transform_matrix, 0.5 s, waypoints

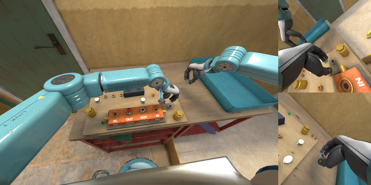R 520 -354 155, 0 0 -100, 100 4 0, 22, tips 14 28 124, 24 63 126, 7 65 125. L 425 -206 104, 0 0 -100, -20 98 0, 34, tips 15 -23 125, 23 -71 125, 7 -72 125. Base. Head -8 51. Camera 160 -10 535, 62 -8 -78, -13 -99 0
right matrix: -0.037 0.999 0.005 0.520 0.999 0.037 0.001 -0.354 0.000 0.005 -1.000 0.155; gripper: 0.022; thumb: 0.014 0.028 0.124; index: 0.024 0.063 0.126; middle: 0.007 0.065 0.125
left matrix: -0.979 -0.204 -0.002 0.425 -0.204 0.979 0.004 -0.206 0.001 0.004 -1.000 0.104; gripper: 0.034; thumb: 0.015 -0.023 0.125; index: 0.023 -0.071 0.125; middle: 0.007 -0.072 0.125
base: 0.000 0.000 0.000
head: -0.132 0.893

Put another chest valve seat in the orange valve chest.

right matrix: 0.020 1.000 0.000 0.483 1.000 -0.020 0.001 -0.377 0.001 0.000 -1.000 0.155; gripper: 0.007; thumb: 0.016 0.034 0.123; index: 0.023 0.059 0.125; middle: 0.007 0.062 0.124
left matrix: -0.991 -0.135 0.003 0.430 -0.135 0.991 0.003 -0.243 -0.003 0.003 -1.000 0.065; gripper: 0.038; thumb: 0.015 -0.020 0.125; index: 0.024 -0.073 0.125; middle: 0.007 -0.074 0.125
head: -0.131 0.892
